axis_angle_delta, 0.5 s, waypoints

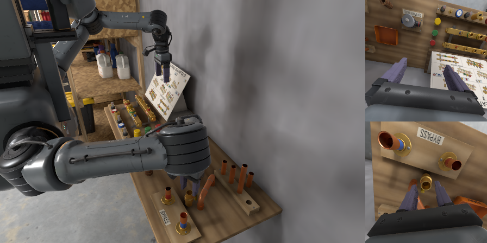R 471 -184 87, 0 0 -100, -48 88 0, 44. L 561 312 365, 0 0 -100, 0 100 0, 94. Base. Camera 166 -733 767, 38 77 -51, 90 -43 2

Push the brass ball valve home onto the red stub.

right position: 0.0 0.0 -3.1
left position: 0.0 0.0 0.0
base: 0.0 0.0 0.0
